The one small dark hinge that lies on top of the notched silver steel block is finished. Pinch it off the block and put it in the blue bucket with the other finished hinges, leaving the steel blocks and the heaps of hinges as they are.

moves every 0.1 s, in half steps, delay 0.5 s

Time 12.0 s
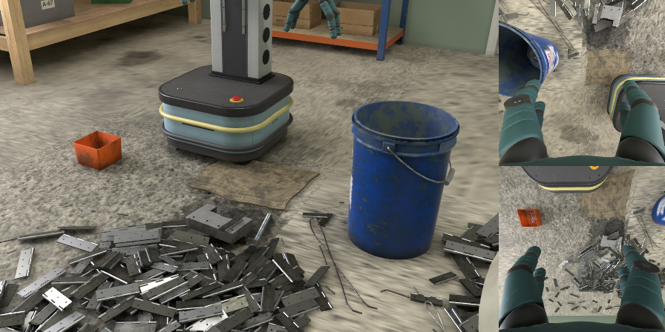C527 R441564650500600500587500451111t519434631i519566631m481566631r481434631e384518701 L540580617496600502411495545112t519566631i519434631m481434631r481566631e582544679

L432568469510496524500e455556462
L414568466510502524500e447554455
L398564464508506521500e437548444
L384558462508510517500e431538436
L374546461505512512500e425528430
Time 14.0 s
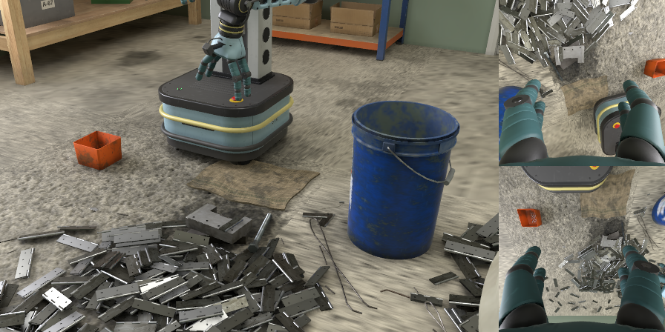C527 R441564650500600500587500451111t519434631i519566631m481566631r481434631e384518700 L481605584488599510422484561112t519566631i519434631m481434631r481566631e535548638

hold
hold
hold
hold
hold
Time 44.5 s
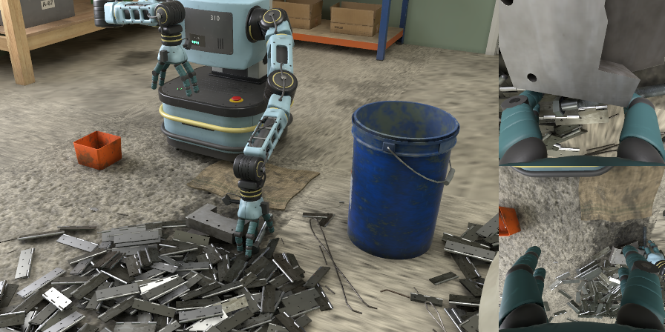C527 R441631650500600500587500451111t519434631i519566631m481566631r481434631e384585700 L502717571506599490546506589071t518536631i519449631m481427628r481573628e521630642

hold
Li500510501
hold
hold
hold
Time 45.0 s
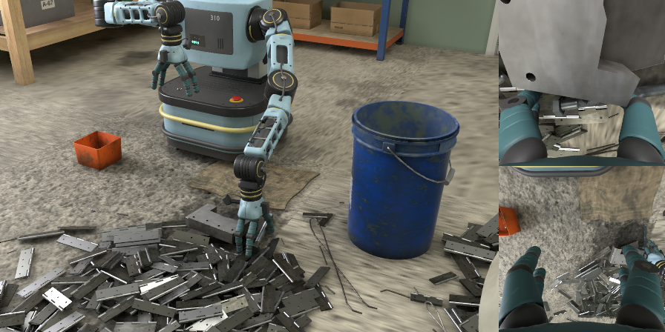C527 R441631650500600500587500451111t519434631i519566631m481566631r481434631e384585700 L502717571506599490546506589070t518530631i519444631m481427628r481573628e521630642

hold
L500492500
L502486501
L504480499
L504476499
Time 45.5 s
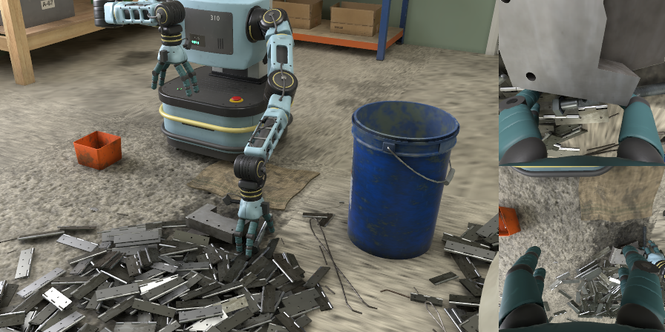C527 R441631650500600500587500451111t519434631i519566631m481566631r481434631e384585700 L502717571506599490546506589069t519529631i519444631m481427628r481573628e521630642

L504470499t500494499
L504464499t500495499
L506454500
L508446500
L510436503
L512436503
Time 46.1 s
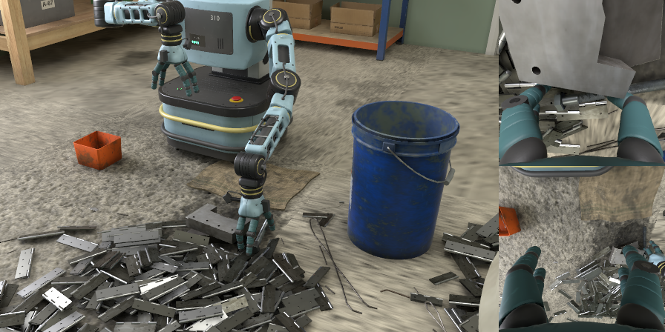C527 R441631650500600500587500451111t519434631i519566631m481566631r481434631e384585700 L502714571506599490546506589052t519521629i519452632m481427628r481573628e525629642

L508452502
hold
L501490502
hold
hold
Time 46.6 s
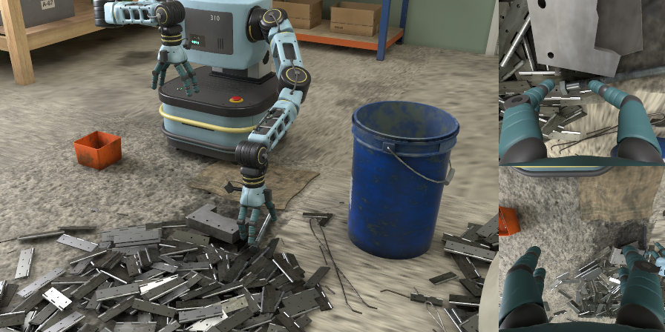C527 R441631650500600500587500451111t519434631i519566631m481566631r481434631e384585700 L504703571507599489546506589046t519516629i519454632m481427628r481573628e534625642

L500498500
Lt500497500i500502501m500503502r500497502
Lt500486502i500510505m500512506r500488506
Lt500469500i500519507m500539513r500460513
Lt499456491i500531507m500549511r500451511
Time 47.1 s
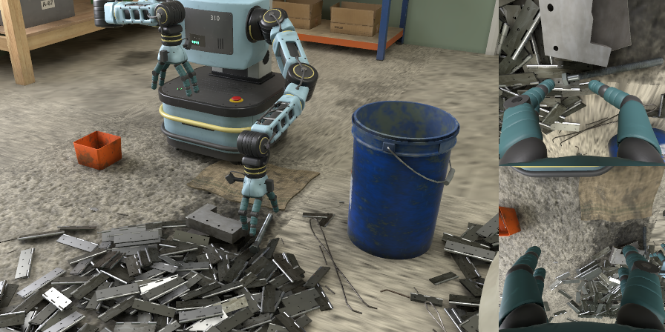C527 R441631650500600500587500451111t519434631i519566631m481566631r481434631e384585700 L505699571507599490545506589046t519516629i519454632m481427628r481573628e536624642

Lt499463487i500527504m500546506r500454506
Lt499478489m500529501
Li500517499
Lt499492494i500512500
Lt497498497i500520495m500510494r500495496
Lt488509500i500518484m500508484r500496484
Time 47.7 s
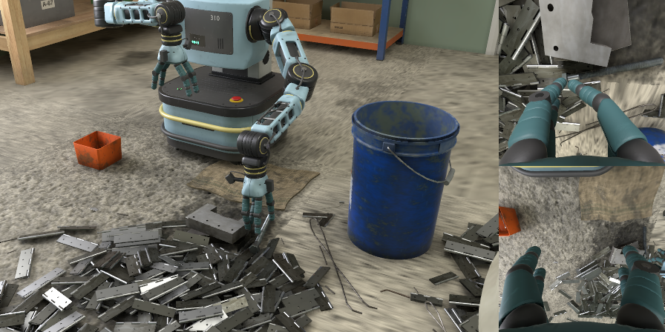C527 R441631650500600500587500451111t519434631i519566631m481566631r481434631e384585700 L505699571507599490545506589000t519481629i519470641m481470641r481530641e535624642

Lt485518503i500517471m500501473r500494471
Lt487517501i500510467m500497471r500500472
Lt494510500i500503478m500495479r500503480
Lt497505500i500499490
Lt499500500i500498498m500498495r500503497
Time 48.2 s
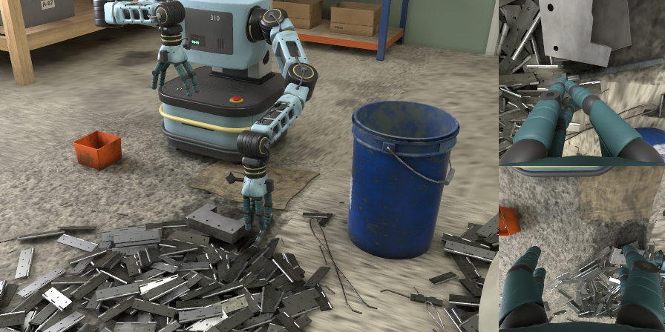C527 R441631650500600500587500451111t519434631i519566631m481566631r481434631e384585700 L505699571507599490545506589000t515484630i519475639m481491636r481512636e535624642

Lt499499500i500500497m500499497r500501497
Lt505505501i500501502
Lt505505501i500501502
Lt505505501i500499502
Lt505504501i500498502
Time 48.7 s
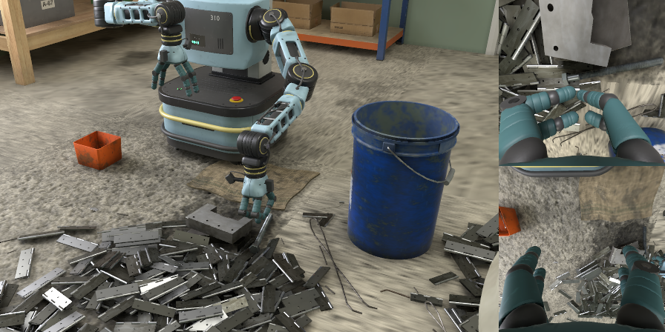C527 R441631650500600500587500451111t519434631i519566631m481566631r481434631e384585700 L505699571507599490545506589000t502500631i519485610m481488607r481513608e536624642

Lt504505501i500497502
Lt504506501i500498502
Lt504507502i500498502
Lt504508502i500498502
Lt504508502i500498502
Lt504508501i500498502
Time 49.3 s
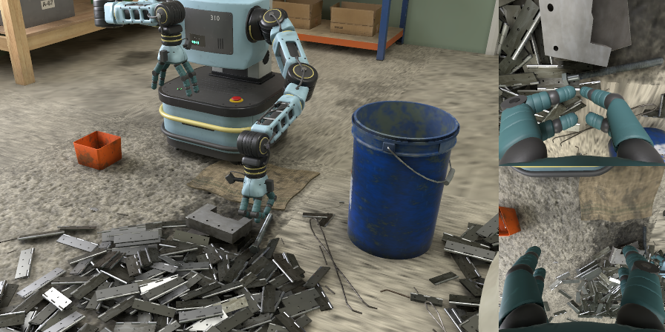C527 R441631650500600500587500451111t519434631i519566631m481566631r481434631e384585700 L505699571507599490545506589005t509506632i519484612m481487605r481513606e535624642

Lt504508501i500498502
Lt503508500i500498502
Lt501508500i500498502
Lt500508500i500498502
Lt500509500i500498502
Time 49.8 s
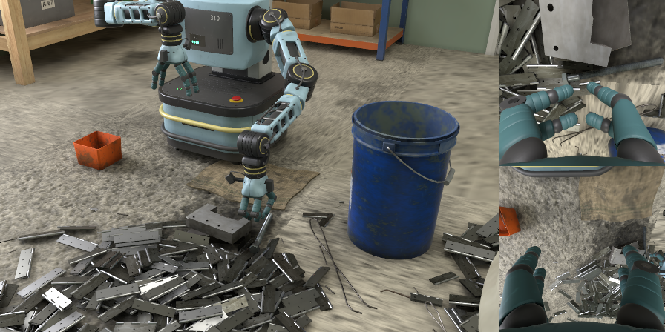C527 R441631650500600500587500451111t519434631i519566631m481566631r481434631e384585700 L505699571507599490545506589019t515517635i519482615m481487605r481513606e535624642

Lt500508499i500498502
L498498501t500508499i500498502
L498498501499500502500t500508499i500498502
Lt500509499i500498502
L498500499t500509499i500498502
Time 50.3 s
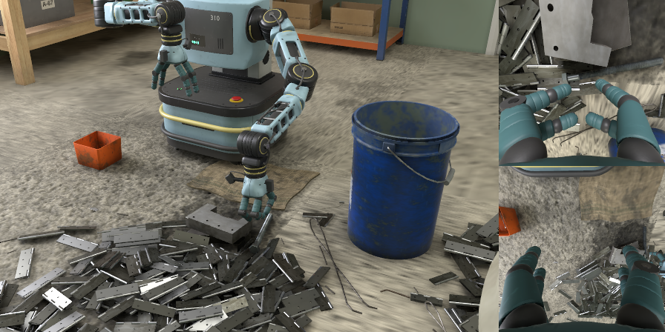C527 R441631650500600500587500451111t519434631i519566631m481566631r481434631e384585700 L505699571507599490545506589034t518529636i519479617m481487605r481513606e536624642

L496500499t500508498i500498502
Lt500508498i500498502
L498498501t500508498i500498501
L498498501i500497501
L498500501499502502500i500497501
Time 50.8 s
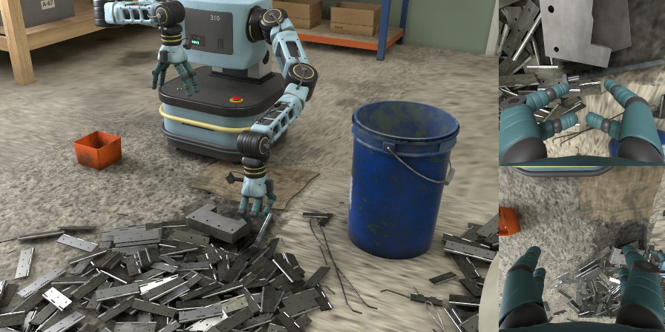C527 R441631650500600500587500451111t519434631i519566631m481566631r481434631e384585700 L504699571506599490545507589051t518542634i519476620m481487605r481513606e536624642

hold
L498500499i500498501
L498498499i500498501
hold
L498498501i500498501
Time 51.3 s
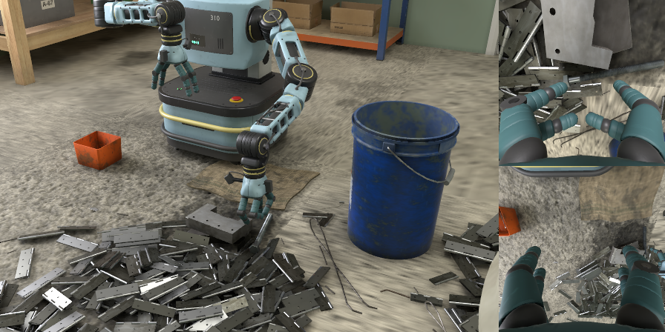C527 R441631650500600500587500451111t519434631i519566631m481566631r481434631e384585700 L504699571506599490545507589065t518554632i519472622m481487605r481513606e535624642

L498498501499500502500
L496500501i500499501
Li500499501
Li500498501
L498498499i500498501
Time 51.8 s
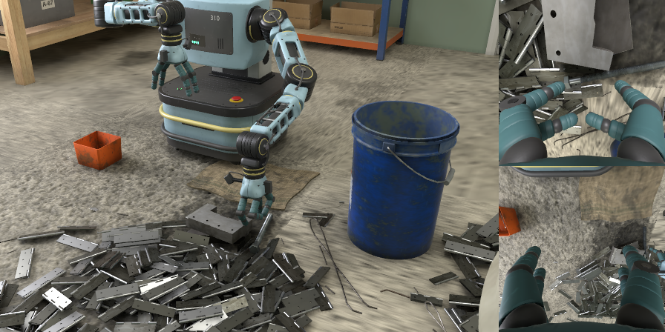C527 R441631650500600500587500451111t519434631i519566631m481566631r481434631e384585700 L503700571505599490546507588068t518554632i519470624m481487605r481513606e535625642

L498498499499502502500i500498501
L496498499i500498501
Li500498501
L496500501i500498501
Li500498501
Li500498501
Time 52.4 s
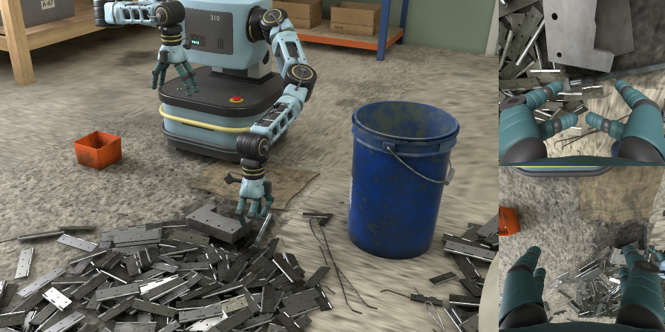C527 R441631650500600500587500451111t519434631i519566631m481566631r481434631e384585700 L502700571504599489546508588071t518554632i519467626m481487605r481513606e535625642

L498498501i500498501
L496498501499502502500i500498501
Li500498501
L498500499i500498501
L498500499i500498501
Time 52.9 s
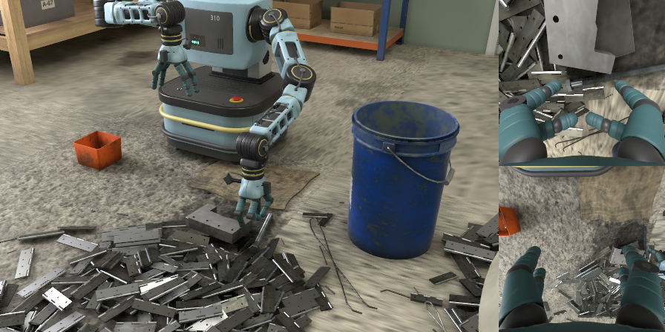C527 R441631650500600500587500451111t519434631i519566631m481566631r481434631e384585700 L502700570503599489547508588075t518554632i519463627m481487605r481513606e534625642

Li500498501
L498498501i500498501
Li500498501
Li500497501
hold
Li500497501
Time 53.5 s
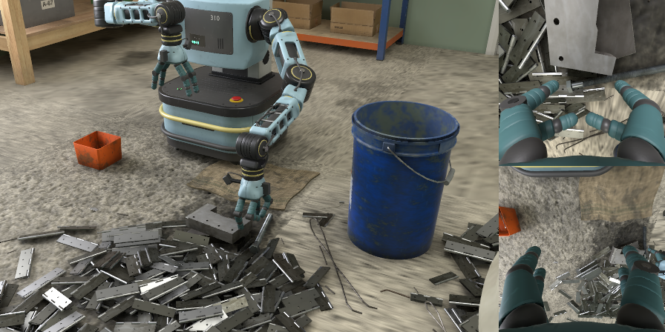C527 R441631650500600500587500451111t519434631i519566631m481566631r481434631e384585700 L501701570502599489548509588078t518554632i519460629m481487605r481513606e534625642

Li500497501
L500500500
L500506500i500497500
L498510499i500497500
L498512499i500497500
L500512500
L499512502i500498500
L499512502i500498500
L498512501i500498500
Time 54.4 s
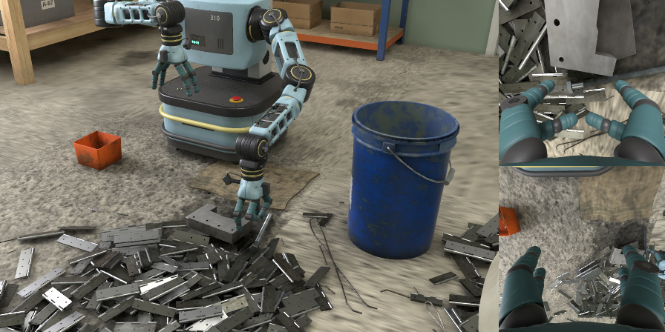C527 R441631650500600500587500451111t519434631i519566631m481566631r481434631e384585700 L501701570502599489548509588084t518554632i519454631m481487605r481513606e533626642

L498514499
L500514500i500498500
L500514500
L500512500
L498512499i500498500
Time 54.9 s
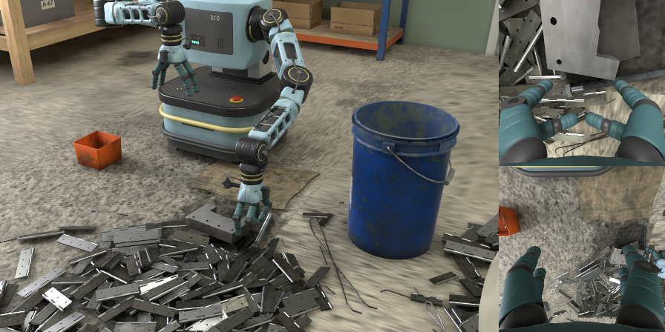C527 R441631650500600500587500451111t519434631i519566631m481566631r481434631e384585700 L501704570502599489547509588087t518554632i519451631m481487605r481513606e531627642

L500512500
L499512502500502500500
L499512502i500498500
L499510502
hold
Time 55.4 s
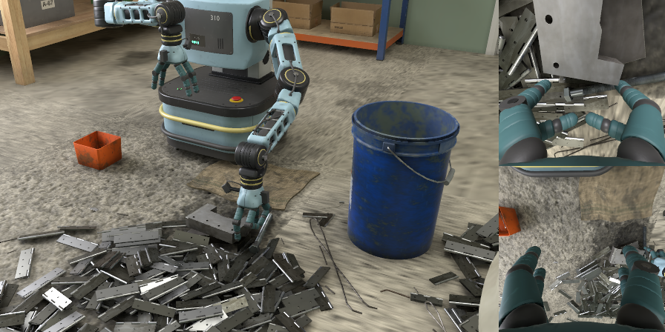C527 R441631650500600500587500451111t519434631i519566631m481566631r481434631e384585700 L500708570502599489548509588089t518554632i519449631m481487605r481513606e529628642

L500502500i500498500
hold
hold
Li500498500
L499498502
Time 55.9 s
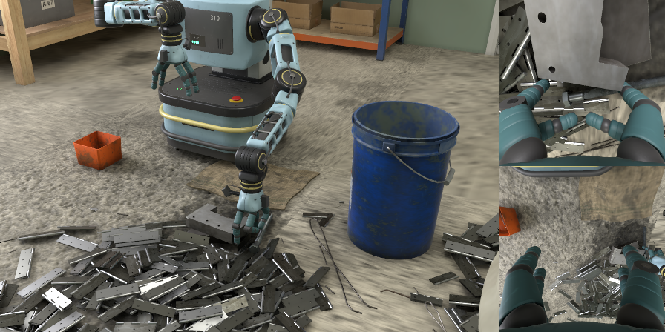C527 R441631650500600500587500451111t519434631i519566631m481566631r481434631e384585700 L500711570502599490548508587091t518554632i519447631m481487605r481513606e527629642

L499506502
L499516504500498500500i500498500
L499522504
L501524504
L503520509502498499500i500498500
L506518516505494497500
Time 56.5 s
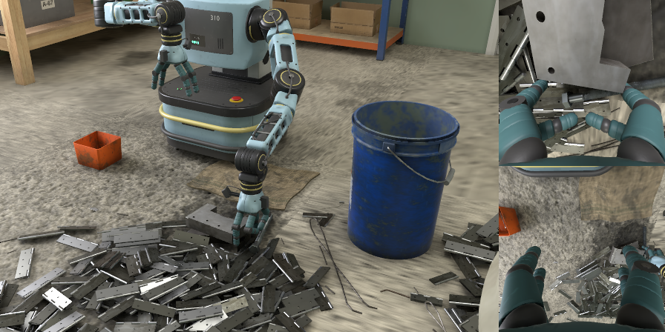C527 R441631650500600500587500451111t519434631i519566631m481566631r481434631e384585700 L500711570502599489548508587094t518554632i519444631m481487605r481513606e526629642

L510512522508492494500
L513506527512490493500
L510502528514492496500
L509498526513492500500i500501501
L508496523512492501500
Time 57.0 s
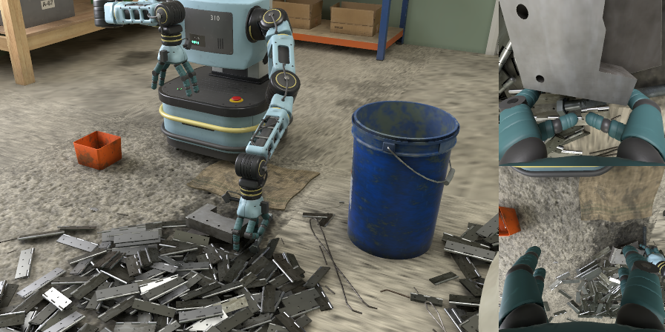C527 R441631650500600500587500451111t519434631i519566631m481566631r481434631e384585700 L500716572502600491547507588097t518554632i519441631m481487605r481513606e522630643

L508494523513490504500i500502501
L510494524513490504500i500503501
L511494526516488503500i500503500
L513494527516488503500i500502500
L513492527516488503500i500500499
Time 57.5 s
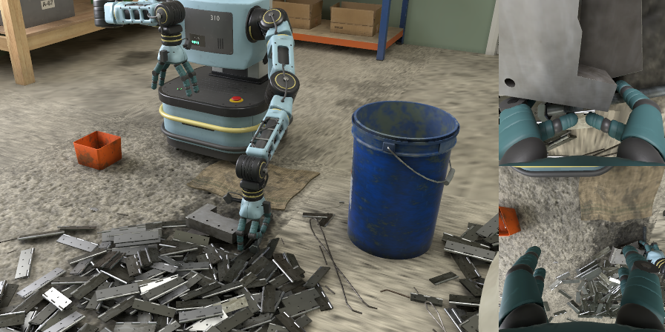C527 R441631650500600500587500451111t519434631i519566631m481566631r481434631e384585700 L503717577505600500541498591097t518554632i519441631m481487605r481513606e523631643

Li500498500
hold
Li500499500
hold
hold
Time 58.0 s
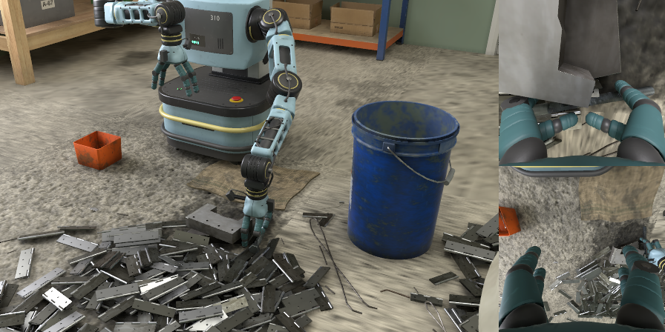C527 R441631650500600500587500451111t519434631i519566631m481566631r481434631e384585700 L505717582502599511533489594095t518554632i519443631m481487605r481513606e524631643

hold
L509496513506498500500
L516494523513496500500
L521494533516494501500
L522494538516494503500e534498504
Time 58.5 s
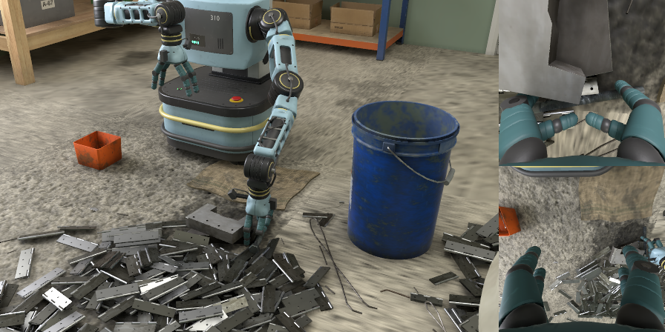C527 R441631650500600500587500451111t519434631i519566631m481566631r481434631e384585700 L505716583501599513532487594097t518554632i519442631m481487605r481513606e525631643

L521494542513492504500
L520494544513492506500
L516494546512492503500
L514494546508494502500
L510496545504494499500
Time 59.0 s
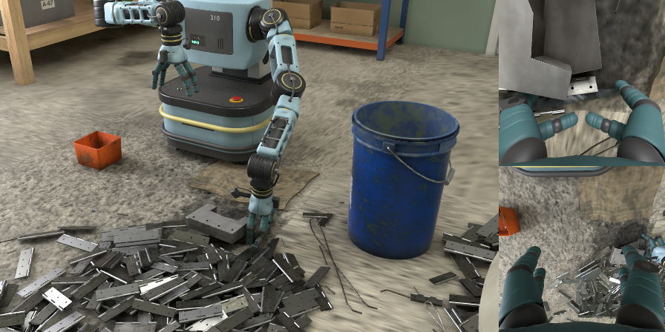C527 R441631650500600500587500451111t519434631i519566631m481566631r481434631e384585700 L508716588500598521530480593097t518554632i519441631m481487605r481513606e528631644

L510498545503494497500
L507498531
L505498518501498498500
Li500503501
hold
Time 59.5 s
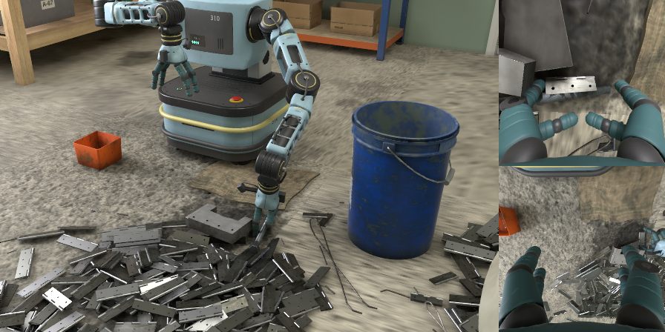C527 R441631650500600500587500451111t519434631i519566631m481566631r481434631e384585700 L511715597497596527525475593097t518554632i519441631m481487605r481513606e540631647

Li500505501
hold
hold
hold
L500502500490504499500i500501500
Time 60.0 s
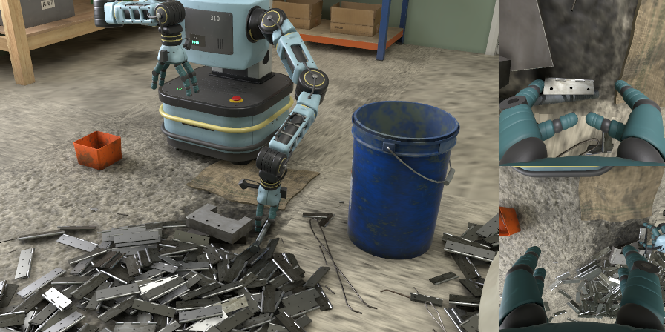C527 R441631650500600500587500451111t519434631i519566631m481566631r481434631e384585700 L512715601498596527523474594097t518554632i519441631m481487605r481513606e545631649

L499506502479510500500i500499500
L501510502471514500500i500498500
L501510502469514499500
L503510503469514499500
L503510503471514500500
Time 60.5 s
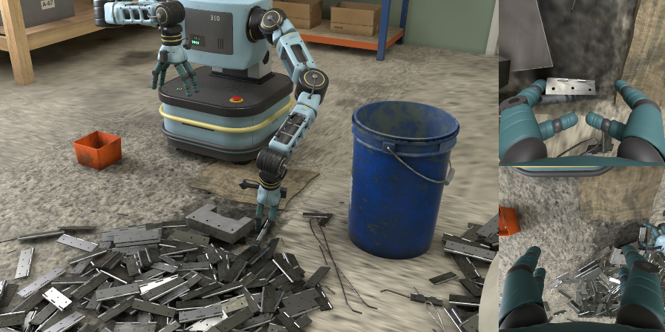C527 R441631650500600500587500451111t519434631i519566631m481566631r481434631e384585700 L512715601498596526524475594095t518554632i519443631m481487605r481513606e545631649

L501506502479510502500
hold
hold
hold
hold
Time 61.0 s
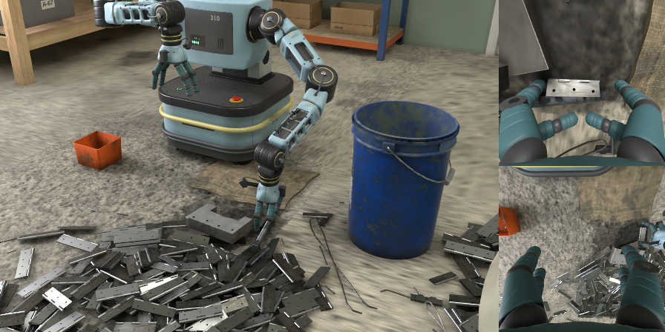C527 R441631650500600500587500451111t519434631i519566631m481566631r481434631e384585700 L513718601501600505533495594097t518554632i519441631m481487605r481513606e554629653

Lt500490501
Lt500487501
Lt500487501
Lt500487500
Lt500488499
Lt500490499
